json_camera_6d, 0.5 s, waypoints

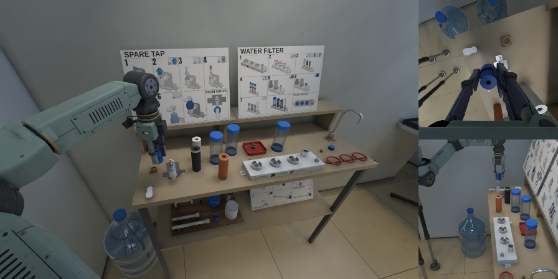R -183 57 588, 0 83 57, 9 -56 82, 33. Base. Camera 518, 0 -82 -57
{"arm": {"position": [-0.183, 0.057, 0.588], "rotation": [-0.996, -0.052, 0.070, 0.087, -0.563, 0.822], "gripper": 0.033}, "base": [0.000, 0.000, 0.000]}

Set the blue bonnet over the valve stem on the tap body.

{"arm": {"position": [-0.140, 0.036, 0.571], "rotation": [-0.920, 0.221, -0.323, -0.391, -0.523, 0.757], "gripper": 0.000}, "base": [0.000, 0.000, 0.000]}
